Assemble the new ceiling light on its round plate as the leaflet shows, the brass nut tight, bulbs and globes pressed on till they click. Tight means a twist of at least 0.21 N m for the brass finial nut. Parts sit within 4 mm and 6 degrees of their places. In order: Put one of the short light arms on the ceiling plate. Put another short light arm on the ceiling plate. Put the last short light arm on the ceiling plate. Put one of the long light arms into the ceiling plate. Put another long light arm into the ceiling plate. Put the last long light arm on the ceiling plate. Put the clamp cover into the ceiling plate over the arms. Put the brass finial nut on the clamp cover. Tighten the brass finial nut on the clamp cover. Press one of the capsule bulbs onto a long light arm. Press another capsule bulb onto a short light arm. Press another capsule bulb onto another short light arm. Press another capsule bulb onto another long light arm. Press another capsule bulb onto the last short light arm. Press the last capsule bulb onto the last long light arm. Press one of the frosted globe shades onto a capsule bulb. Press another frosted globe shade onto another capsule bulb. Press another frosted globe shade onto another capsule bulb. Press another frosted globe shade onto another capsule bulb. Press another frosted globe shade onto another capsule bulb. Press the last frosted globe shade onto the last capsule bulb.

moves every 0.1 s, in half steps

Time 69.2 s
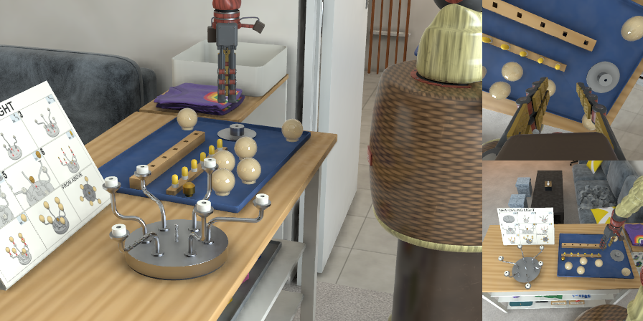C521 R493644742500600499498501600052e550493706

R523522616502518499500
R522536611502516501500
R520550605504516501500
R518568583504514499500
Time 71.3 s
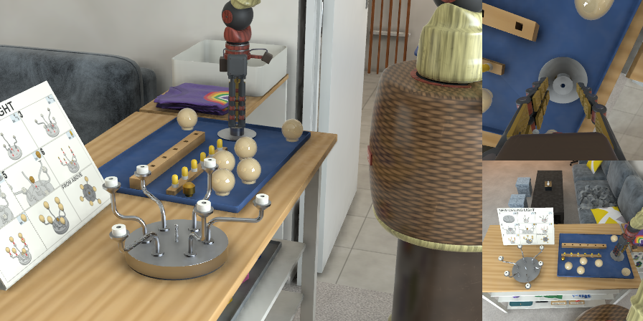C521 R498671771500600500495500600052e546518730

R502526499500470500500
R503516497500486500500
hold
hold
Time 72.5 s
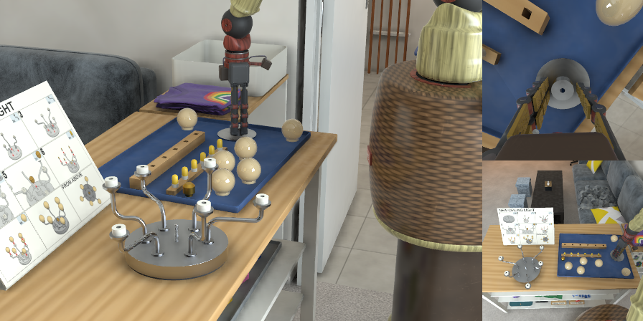C521 R498676772500600500480500598049e545521731

hold
hold
R502492499
R501472496
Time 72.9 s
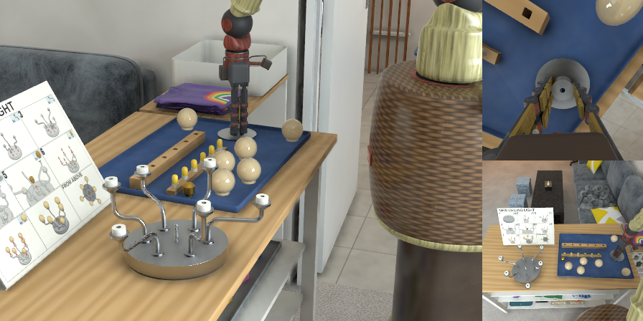C521 R498675772500600499480501598037e545521731

R500448487502498501500
R496436459502492501500
R492436424500488500500
R487446400498486499500
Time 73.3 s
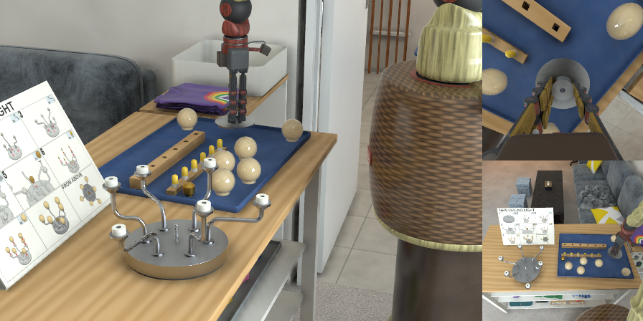C521 R496662761499600501474499597036e547510723

R483460386498484499500
R482470382498482499500
R482470382498480499500
R484468382498478499500
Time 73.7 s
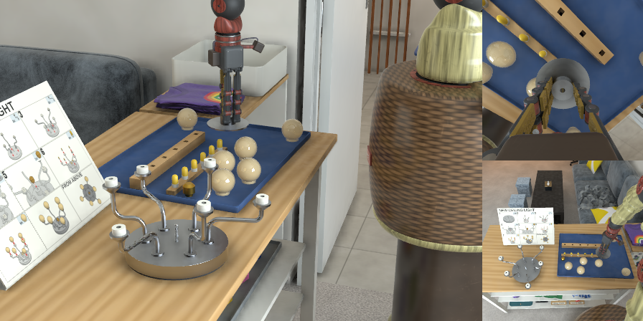C521 R492656735500600501461499592036e545501708

R484468380498476499500
R484468380498474499500
R484470382498474499500
R482468382498474501500
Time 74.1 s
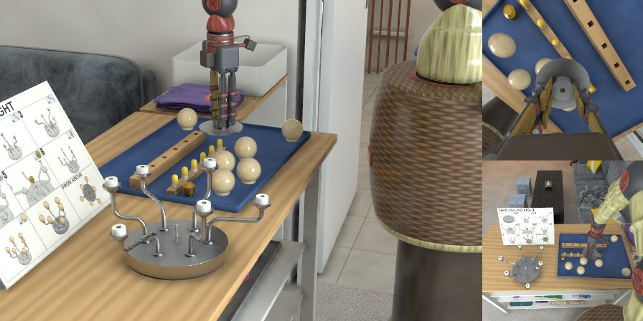C521 R489650710500600501444499583036e545494693

R482468382498472501500
R482470380498472499500
R482470380498472499500
R482468382498472499500
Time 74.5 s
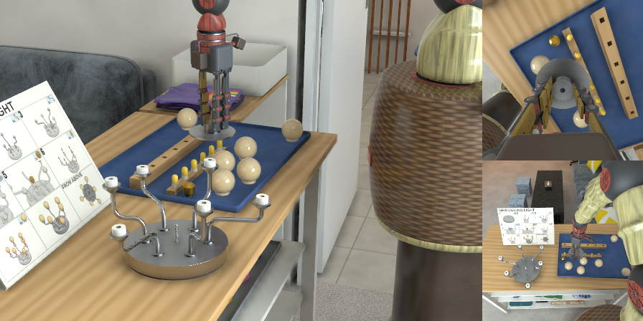C521 R485644683500600501428499569036e546489677

R484468382498472499500
R484468382498472501500
R483468384498472501500
R481468383498474499500
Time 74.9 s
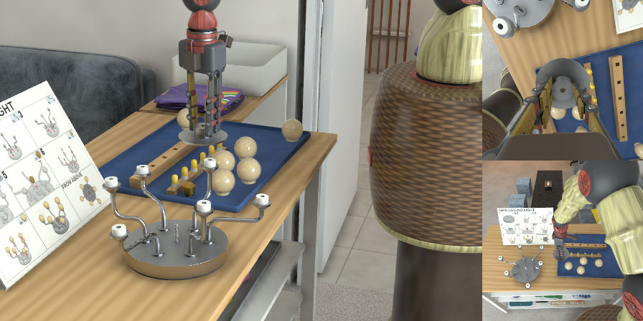C521 R481637658500600501415499553036e547486664

R481470383498474499500
R479470383498474501500
R481470383498474499500
R483476384498476499500
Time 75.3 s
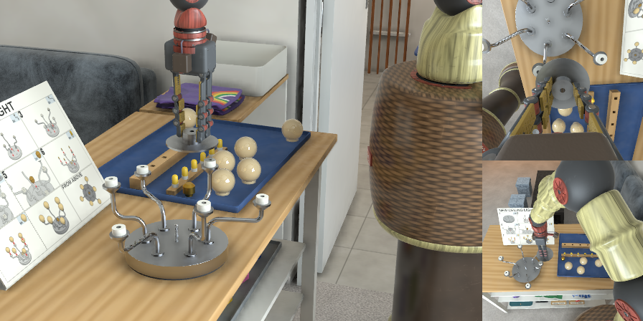C521 R477631632500600501407500536036e548486651

R481484383498478501500
R481496383498480501500
R482512388498482499500
R484534407498484499500
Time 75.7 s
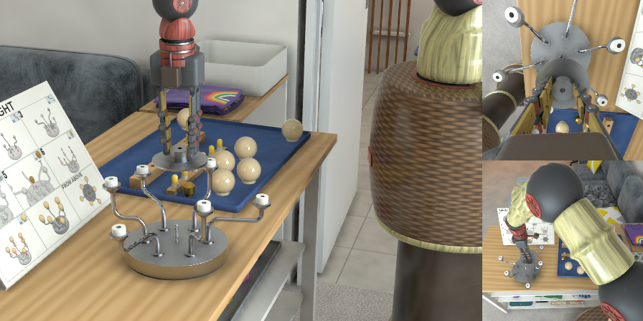C521 R472633607500600501402500522036e545491638

R490556430498486501500
R495578461498488501500
R498586485498492501500
R501576498498496501500
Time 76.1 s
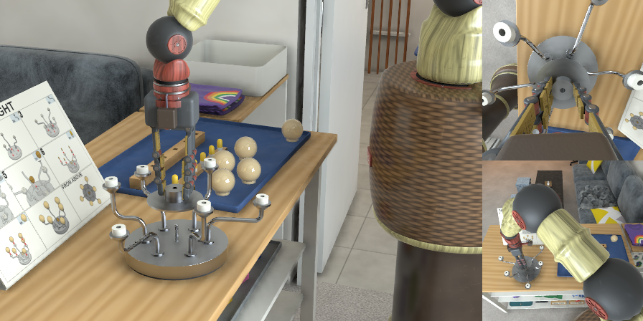C521 R471650599500600500401500514036e538503630

R501554502
R503526503
hold
hold
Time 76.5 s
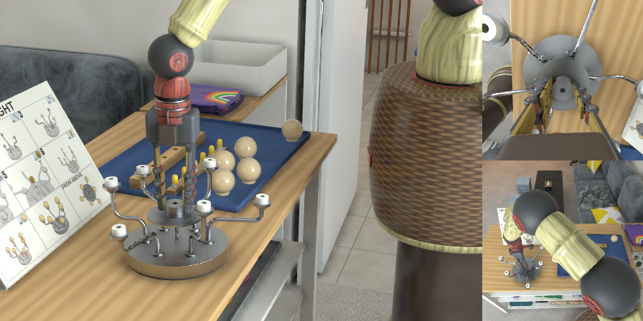C521 R471655598500600500401500514036e536508629

hold
hold
hold
R503496505
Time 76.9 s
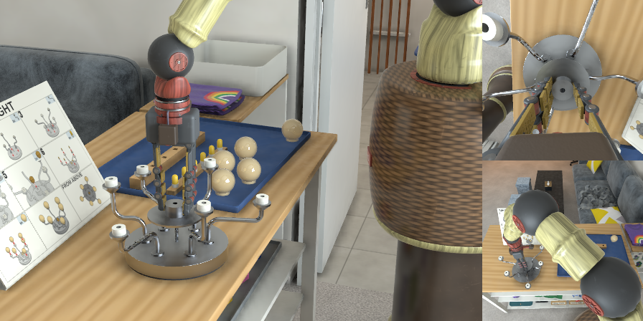C521 R471656599500600500401500514036e536508629

hold
hold
hold
R503504503
R503514503
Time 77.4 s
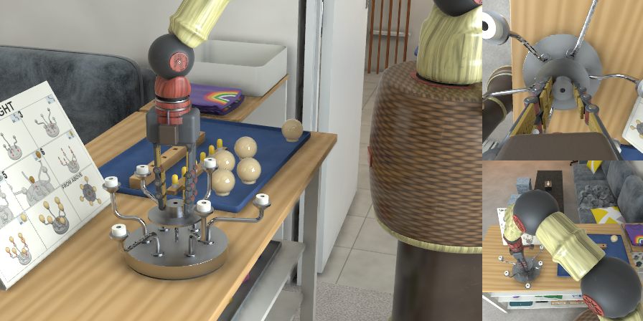C521 R471656599500600500401500514036e535508629

R501516502
R499512502
R501508502
R504510501
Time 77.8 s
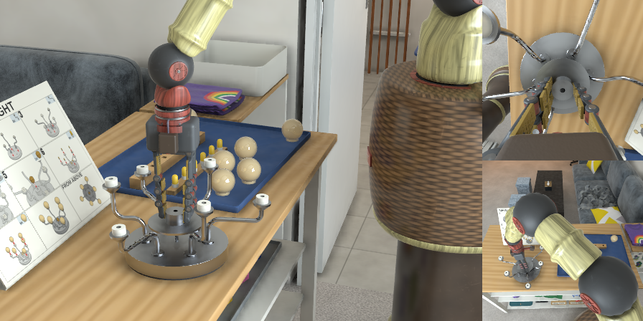C521 R471660599500600500401500514036e534511629

R504514501
R503522503
R501520502
R501520502
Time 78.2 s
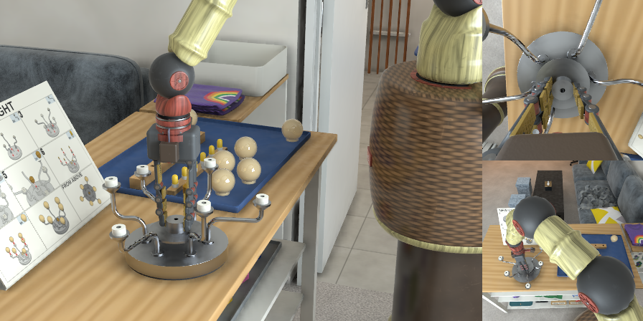C521 R471665599500600500401500514036e532514628

R503516503
R505510506
R505504506
R505502506
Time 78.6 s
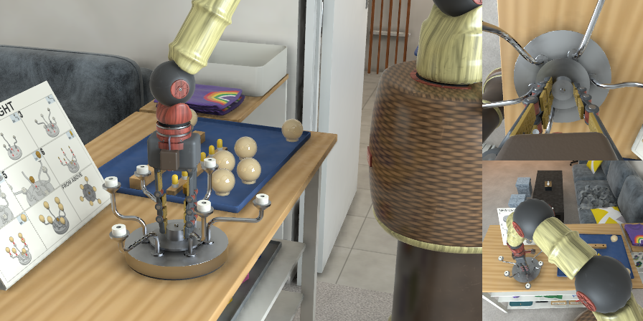C521 R471668599500600500401500514036e532516627

hold
hold
R505498506500500500516
hold
hold
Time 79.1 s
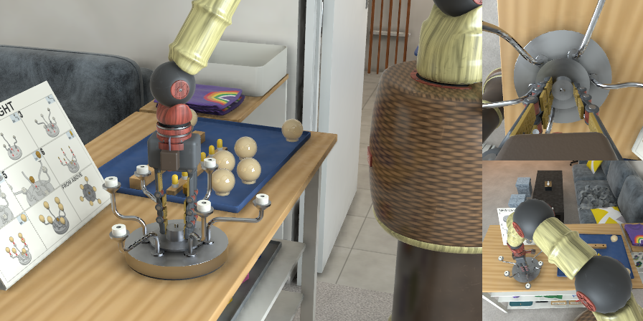C521 R471668599500600500401500514037e531516628

R505496506
R501492502
R500490500
R501488498
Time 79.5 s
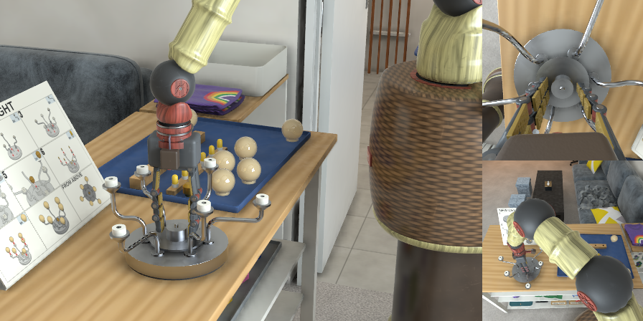C521 R471668599500600500401500514052e532516628

R501486498
hold
hold
R503496503
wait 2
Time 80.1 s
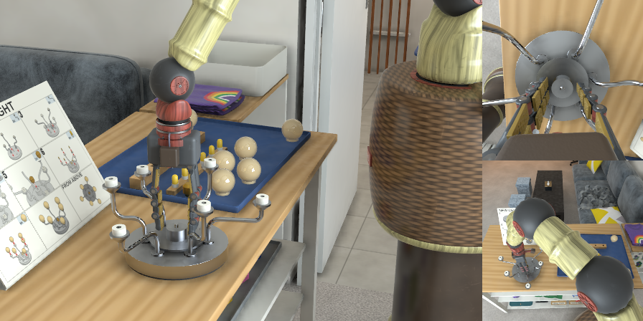C521 R471666599500600500401500514052e532515628

hold
hold
R504496501
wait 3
R501472502
R501444502500498500500
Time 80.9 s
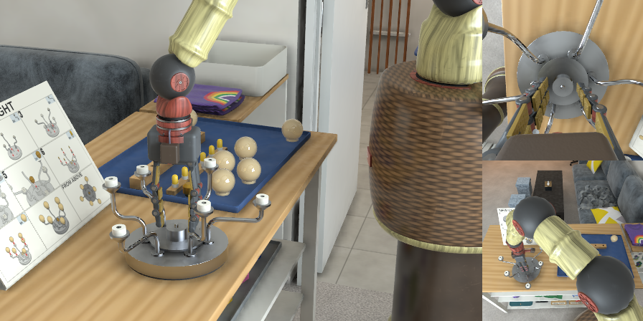C521 R471663599500600500401500514052e533514628

R501414502500494500500
R503400509500486500500
R503396530500476500500
R505406558501468498500
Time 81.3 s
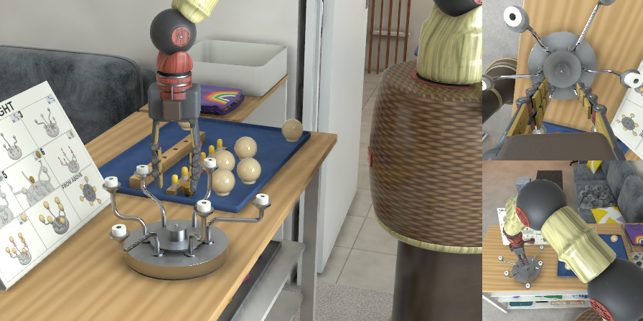C521 R472643603499600500400499500052e540500633

R503430587501460498500
R503454606500454500500
R504480616500450500500
R504494618502448499500
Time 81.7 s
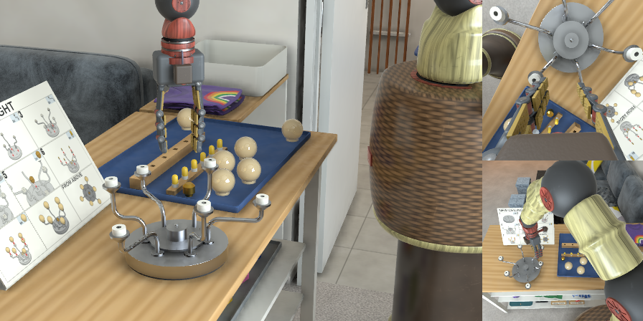C521 R472635626499600499406499466052e544491645

R505508619502448499500
R504516616502448501500
R507528615500448500500
R505538612502450501500
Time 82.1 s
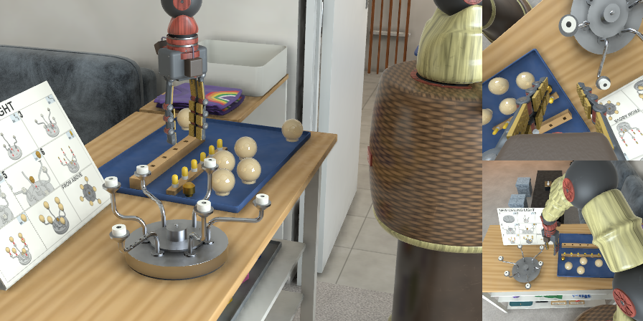C521 R472640651500600499427499432052e543491658

R506558602502454501500
R503574587502456501500
R503588559502462501500
R504594535502472501500
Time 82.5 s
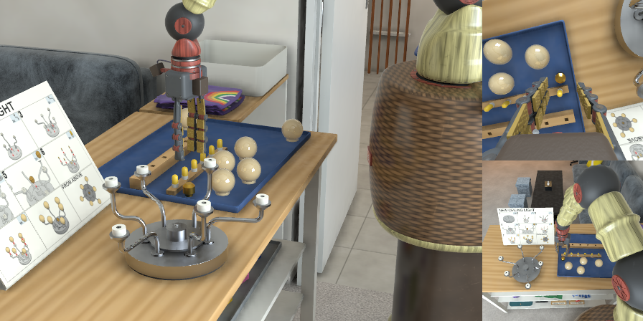C521 R473657667500600499450500413052e535500667

R504578516502482501500
R503554505501492502500
R502526501
hold
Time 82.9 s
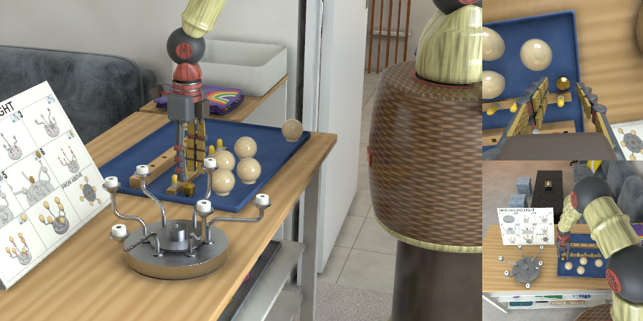C521 R473667668500600500456500410052e529509668

hold
R500510500500540500490
R498526499500576500500
R499534502500572500500
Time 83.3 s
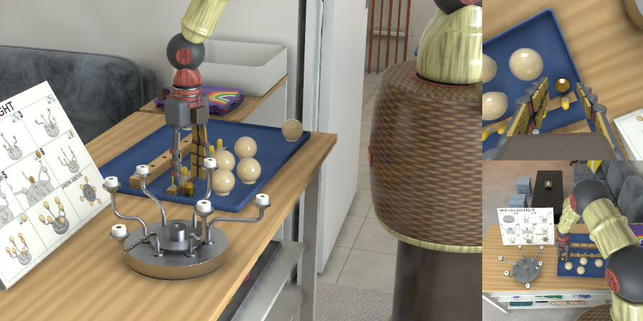C521 R472671668500600500427500431052e528511668

R501532502500550500500
R502518501499526502500
R504504501499508502500
hold
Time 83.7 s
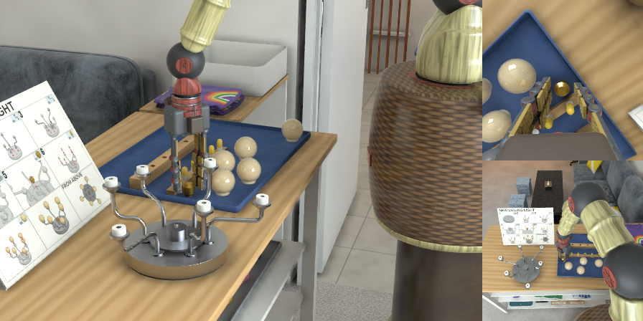C521 R472675668500600500417500445042e526515668

R503496503500500500500
hold
hold
hold
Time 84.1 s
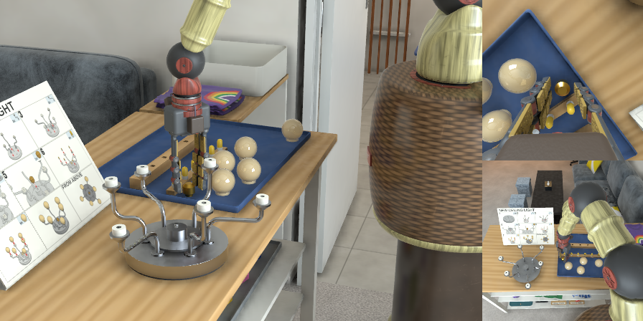C521 R472675668500600500417500445042e526515668

hold
R502498501500500500474
hold
hold
hold
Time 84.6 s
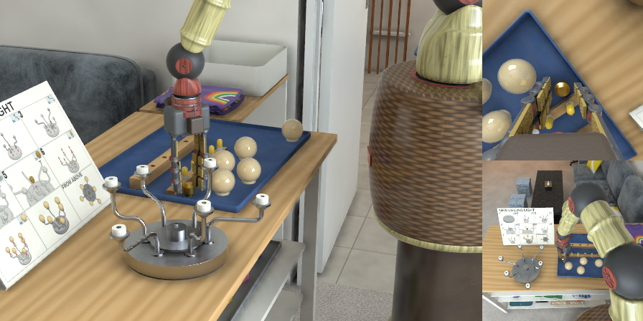C521 R472675668500600500417500445042e526515668

hold
hold
hold
R502494501
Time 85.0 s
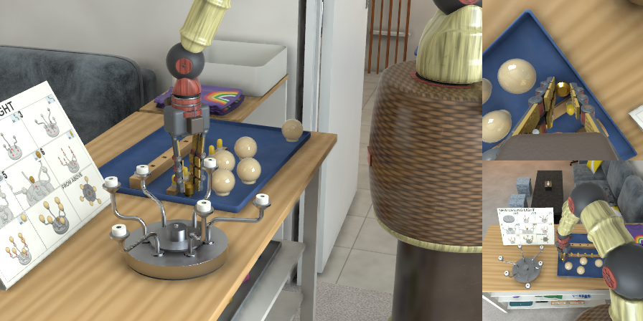C521 R472675668500600500417500445026e526515668

R502472501500498500500
R502446494500494500500
R502422471499482502500
R504412445500472500500
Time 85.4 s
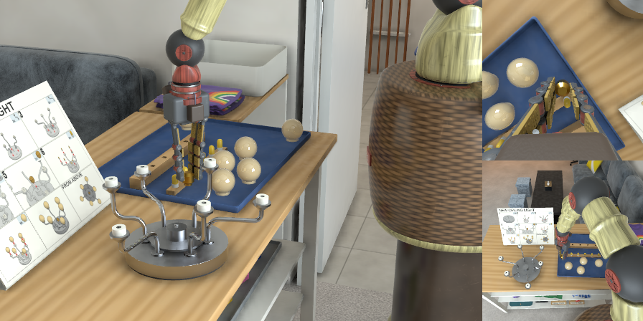C521 R472666665499600500421499439026e530508666

R500416418500462500500
R499428401499456498500
R499438395499450498500
R499444393498446499500
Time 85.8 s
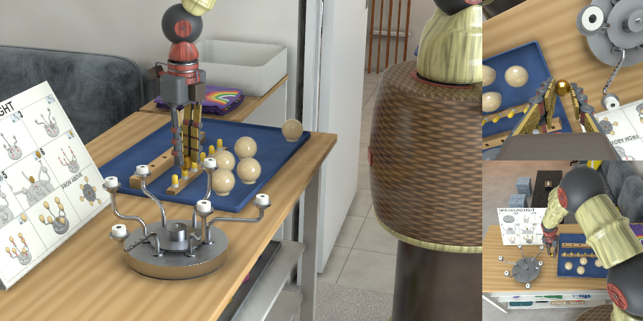C521 R472650645500600500444500417026e537498655

R500446391498446499500
R502450390498446499500
R502458385498446499500
R500472385498448499500
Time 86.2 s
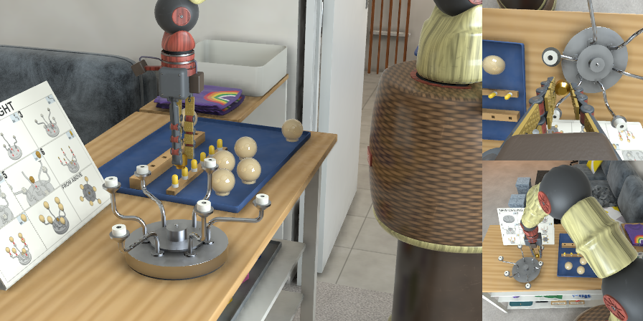C521 R472640620500600500481500402026e542494643

R499498393498456499500
R498524410498462499500
R501556442498468499500
R501578471498476501500
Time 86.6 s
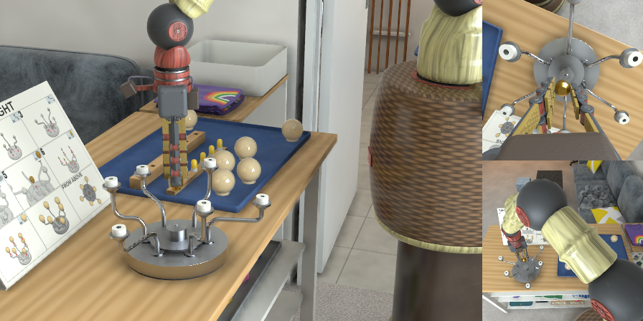C521 R471645600501600501511501401026e539501632

R502574492498486501500
R504554501
R503526503
R503506503499500502500
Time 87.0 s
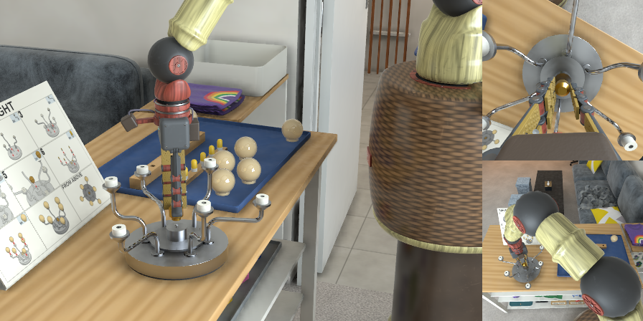C521 R471657599500600500518500402026e535509629

hold
hold
R502502501
R502506501
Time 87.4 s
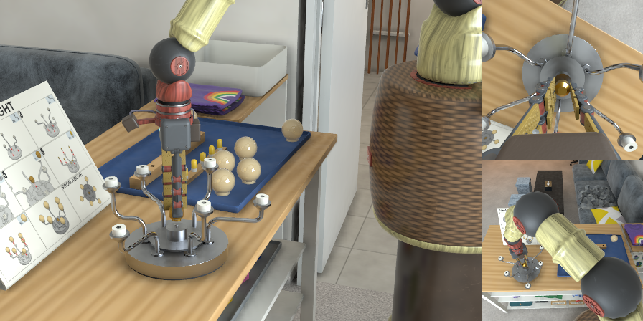C521 R471658599500600500518500402026e535510629

R504508501
R503506503500504500500
R503504503500524500500
R503502503500548500500
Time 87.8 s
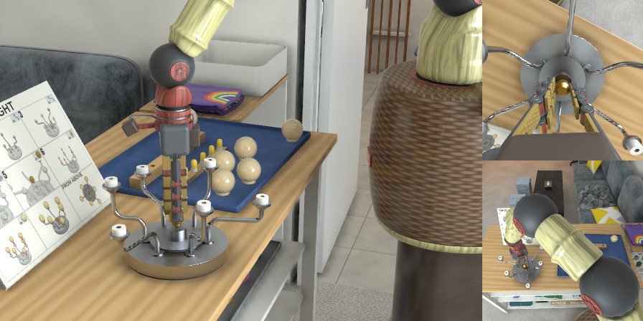C521 R471660599500600500510500401026e535511629

R503502503500576500500
R503500503500598500500
R503500503500610500500
R503500503500612500500
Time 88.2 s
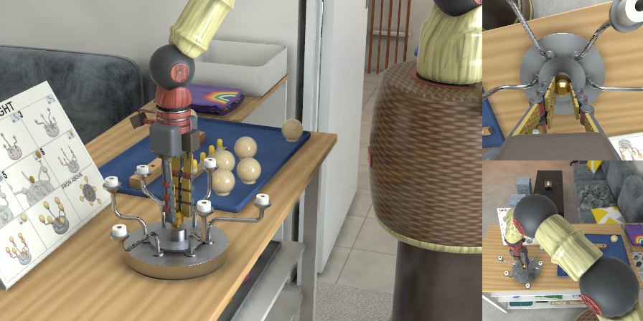C521 R471660599500600500445500416026e534511628

R503500503500612500500
R503500503500614500500
R503500503500614500500
R503500503500614500500
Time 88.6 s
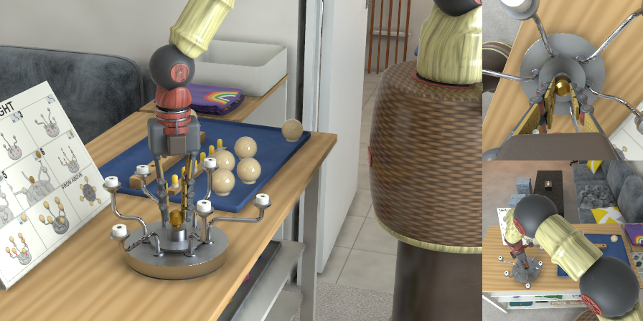C521 R471660599500600500401500487026e534511628

R503500503500616500500
R503500503500616500500
R504500501500614500500
R504500501500614500500
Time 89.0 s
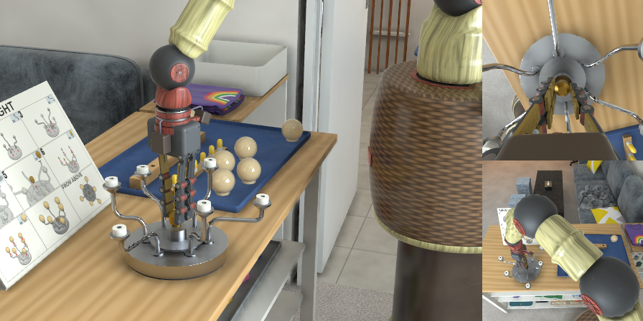C521 R471660599500600500426500567026e534512628

R504500501500616500500
R504500501500616500500
R504500501500614500500
R504500501500614500500
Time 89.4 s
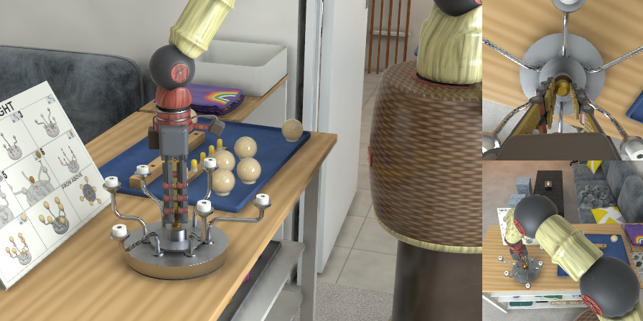C521 R471660599500600500503500600026e534512628

R504500501500614500500
R502500501500616500500
R502500501500616500500
R501500502500614500500
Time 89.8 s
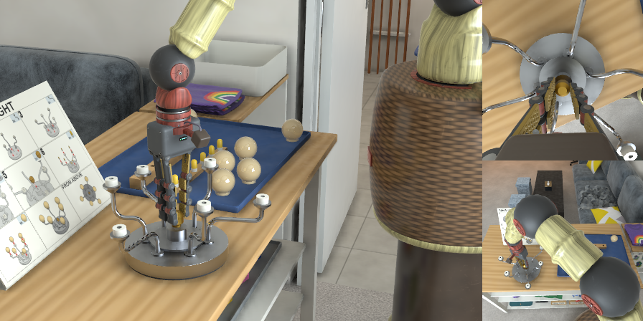C521 R471661599500600500579500562026e534512628

R501500502500614500500
R501500502500616500500
R501500502500616500500
R501500502500614500500
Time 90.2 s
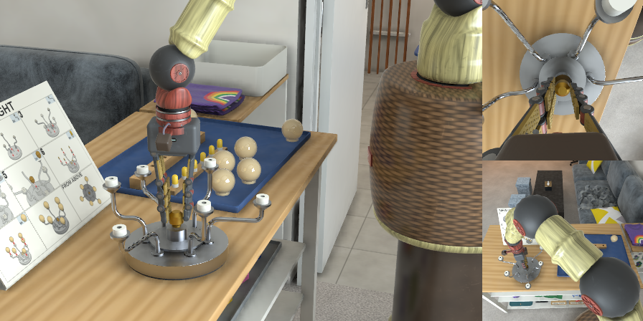C521 R471661599500600500598500480026e534512628

R501500502500614500500
R501500502500608500500
R501500502500568500500
hold
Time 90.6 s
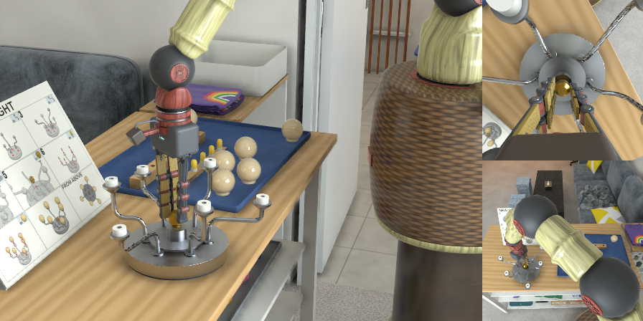C521 R471661599500600500561500421026e534512628

hold
hold
R503500503500498500510
R503500503500488500500
R501500502500450500500
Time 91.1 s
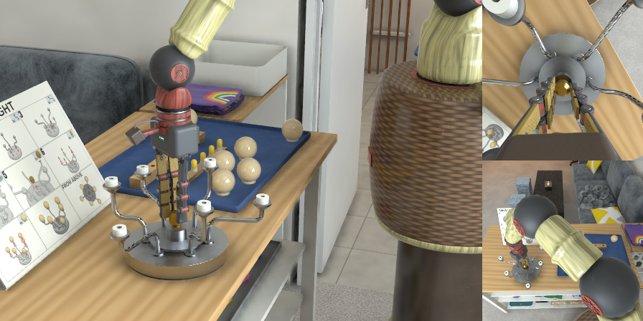C521 R471661599500600500562500422026e534512628

R501500502500410500500
R501500502500390500500
R501500502500386500500
R501496502500388500500
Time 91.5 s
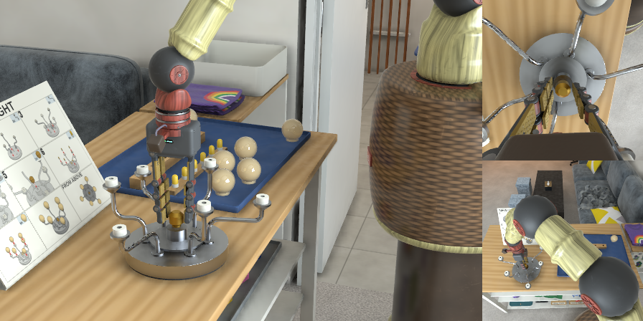C521 R471661599500600500599500485036e534512628

R504494501500390500500
R504494501498390499500
R503496503498390499500
R501498502500390500500
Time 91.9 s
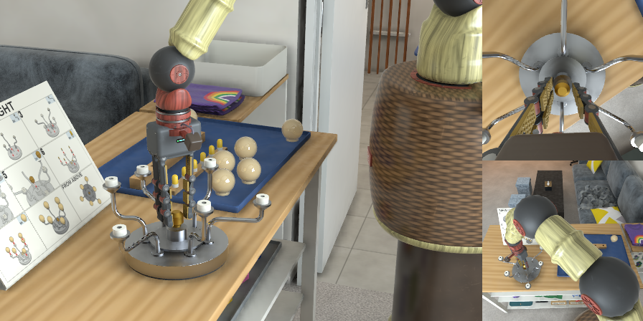C521 R472661599500600500578500563036e534512629

R501498502499390502500
R502496501500390500500
R503496503500390500500
R501496502500390500500
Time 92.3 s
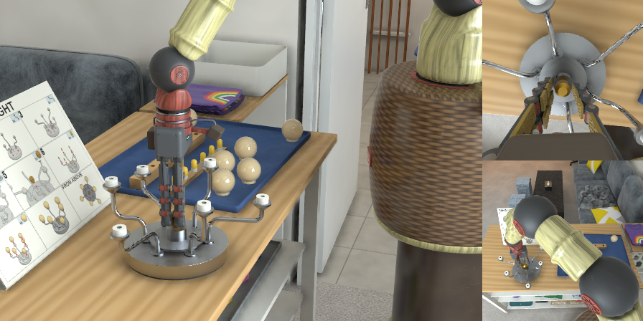C521 R471661599500600500505500600036e534512628

R501498502500390500500
R502496501500388500500
R504498501500388500500
R503496503500390500500
